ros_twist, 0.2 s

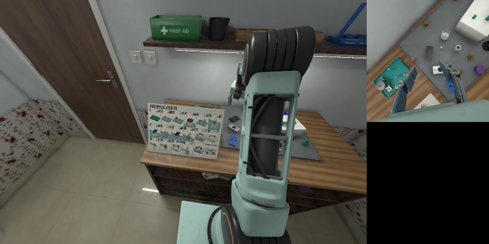R 658 -108 194, 32 -18 -93, -51 -86 0, 71. Base. Camera -1 146 683, 69 9 -72, 13 -99 0

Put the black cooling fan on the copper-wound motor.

twist: {linear: {x: -0.096, y: -0.218, z: -0.018}, angular: {x: 0.03, y: 0.05, z: 0.02}}
gripper: {position: 0.075}
cmd_vel: {linear: {x: 0.000, y: 0.000}, angular: {z: 0.00}}
